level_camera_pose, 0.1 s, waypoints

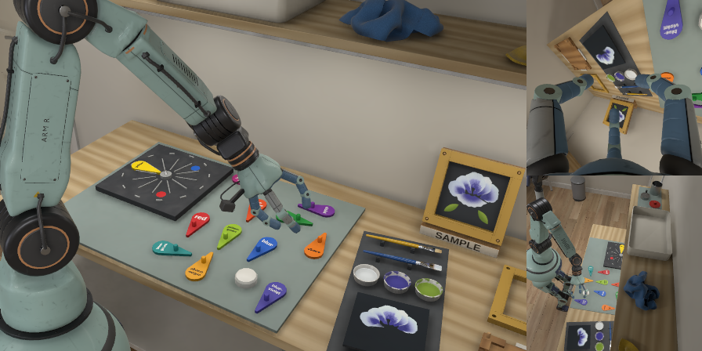R 66 668 894, 60 79 -13, -8 22 97, 69, tips 0 -42 147, 36 21 147, -36 21 147. Base. Camera 912, 1 54 84, 100 -1 0
R516667474560579487492522597069t500500500i500500500m500500500 B500500500

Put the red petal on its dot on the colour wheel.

R517666480563578493477527593068
